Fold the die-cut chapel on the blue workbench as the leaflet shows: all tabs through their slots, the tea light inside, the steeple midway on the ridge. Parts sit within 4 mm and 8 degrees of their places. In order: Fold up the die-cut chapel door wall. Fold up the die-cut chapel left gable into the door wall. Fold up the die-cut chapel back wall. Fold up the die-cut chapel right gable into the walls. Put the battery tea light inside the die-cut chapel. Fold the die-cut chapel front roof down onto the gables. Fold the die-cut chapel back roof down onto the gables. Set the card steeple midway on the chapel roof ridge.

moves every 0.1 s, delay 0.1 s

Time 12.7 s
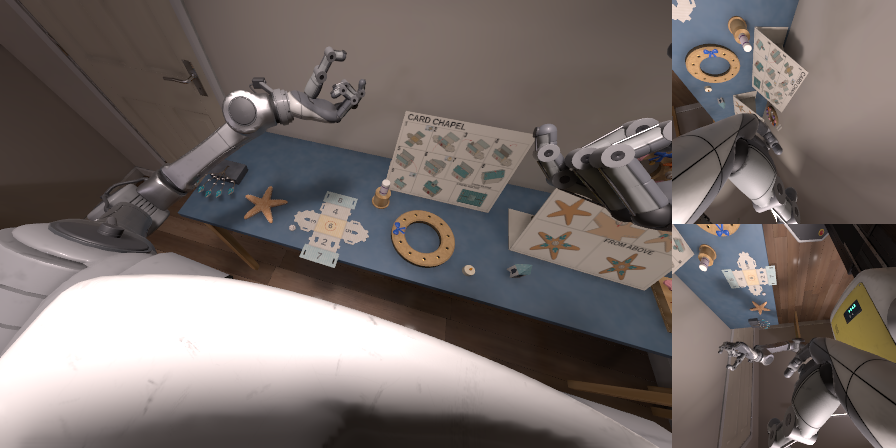C561 R552528293447471580430568478043t512510630i517591632m507547580r489543571e652570219 L509563371569438538433426502034t514484625i516415625m506453580r489456571e388605311 E518561

R480491502480492534500e473568558 L490521497472497487500
R482491503480492534500e460571558 L490522497472497487500
R486493506479492534500e453568547 L491523497471496488500
R493495512478492533500e460553525 L492525498471496488500
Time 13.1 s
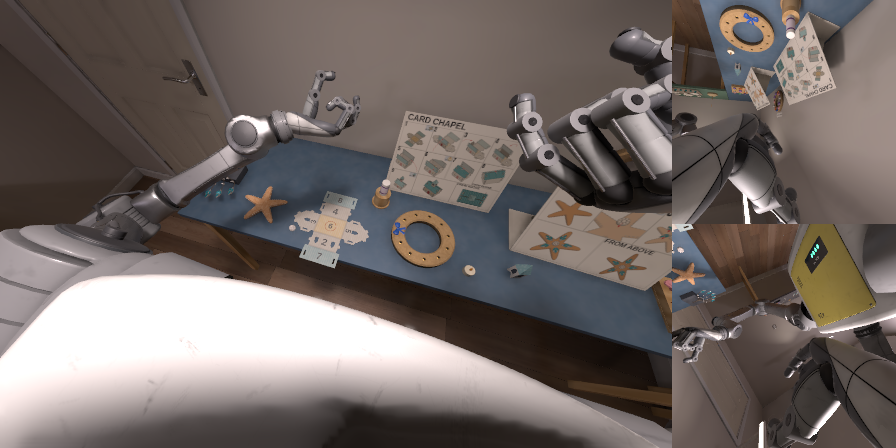C561 R545524295452471583412515455043t512510630i517591632m507547580r489543571e637599242 L504573372555449566419447526034t514484625i516415625m506453580r489456571e383604305 E518561

R499498515478493533500e468541506 L492527497472495488500
R503499517477493533500e473534498 L492529495472495488500
R505500518477493532500 L492530495472495488500
R505503520477493532500 L492531495472494488500
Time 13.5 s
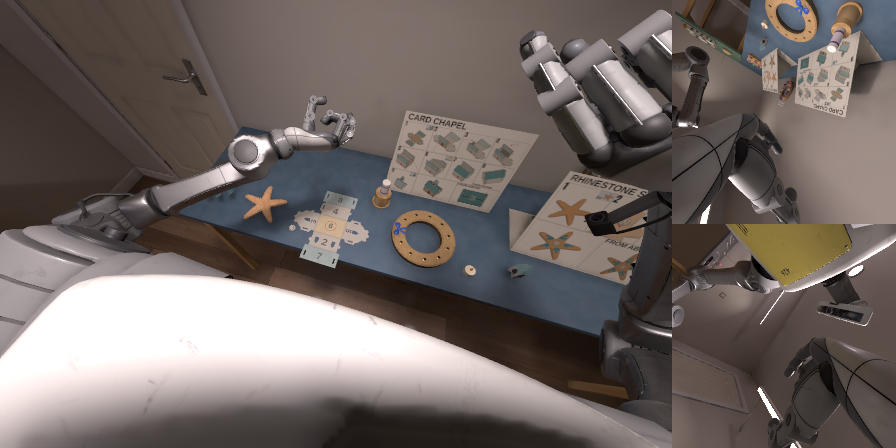C561 R544523303456477587425456450043t512510630i517591632m507547580r489543571e625613243 L500587372542474587410477537034t514484625i516415625m506453580r489456571e379603302 E518561

R504512524475494530500 L491532494472493488500
R502525530472494527500 L491534493472493488500
R501536534469495525500 L491535491472492488500
R501543537468495524500 L491535490472492488500
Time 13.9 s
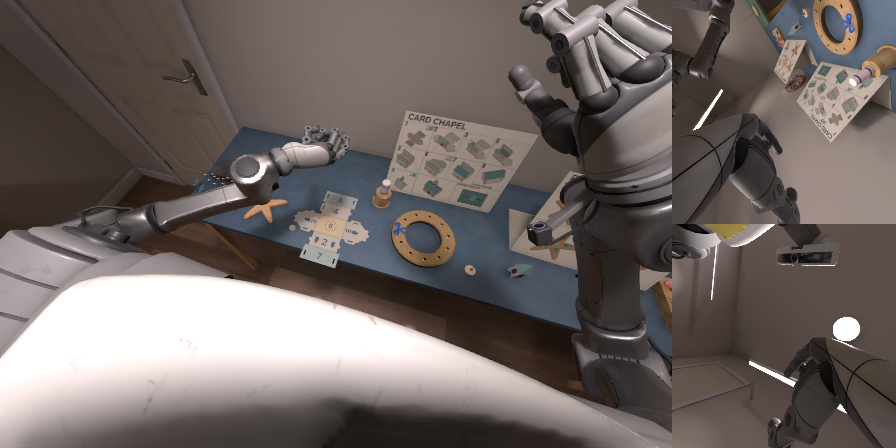C561 R545532315454493588459413472043t512510630i517591632m507547580r489543571e624616237 L496603370531507595405509531034t514484625i516415625m506453580r489456571e378606295 E518561

R501548538467495522500 L491536489472491488500
R499550537467495520500 L491537488473490489500
R497554533468496517500e517481502 L491538486473490489500
R493559528469497513500e515481504 L490538484473489489500
